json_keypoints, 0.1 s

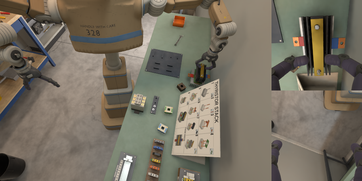R 314 -352 290, 0 0 -100, 0 100 0, 126, tips 0 -74 146, 0 74 147. L 184 626 139, 0 1 -100, 39 92 1, 27, tips 0 22 130, 0 -21 131. Base. Camera 773 87 918, -51 6 -86, 12 99 -1
{"right": {"points": [313.9, -351.9, 410.1, 313.7, -425.0, 290.1, 313.8, -278.9, 290.1], "thumb": [0.0, -74.4, 146.1], "index": [0.0, 73.6, 146.7]}, "left": {"points": [183.7, 624.8, 259.4, 192.9, 647.0, 139.5, 174.7, 604.1, 139.2], "thumb": [0.0, 21.8, 130.4], "index": [0.0, -21.4, 130.7]}, "base": [0.0, 0.0, 0.000]}

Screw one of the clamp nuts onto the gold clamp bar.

{"right": {"points": [313.9, -352.1, 410.1, 313.6, -425.1, 290.0, 313.7, -279.0, 290.1]}, "left": {"points": [189.8, 610.8, 276.8, 198.2, 630.6, 156.8, 180.4, 591.6, 156.8], "thumb": [0.0, 21.0, 130.3], "index": [0.0, -19.3, 130.7]}, "base": [-0.1, 0.1, 0.000]}
